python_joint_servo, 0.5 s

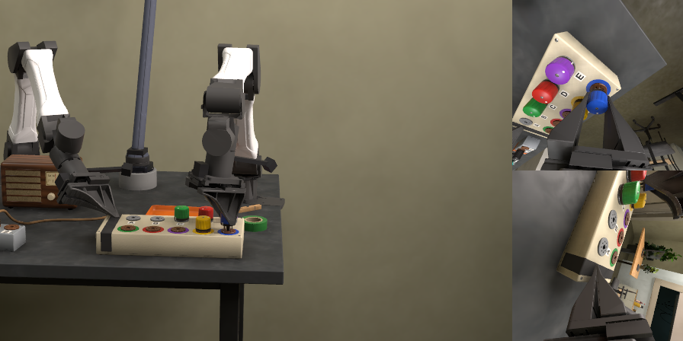R joints 39 24 115 -15 82 75, 428 78 59, 55 62 -56, 24 52 82, 0. L joints -3 31 73 71 82 -55, 464 335 80, 9 -13 -99, 79 61 0, 30. Camera 2119 641 618, -96 -15 -25, -16 99 2
right.servo_j([0.673, 0.418, 2.005, -0.255, 1.430, 1.310])
right.gripper.move(0.000)
left.servo_j([-0.054, 0.543, 1.277, 1.234, 1.439, -0.959])
left.gripper.move(0.030)

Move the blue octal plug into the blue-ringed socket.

left.servo_j([-0.055, 0.542, 1.290, 1.219, 1.440, -0.959])
left.gripper.move(0.026)
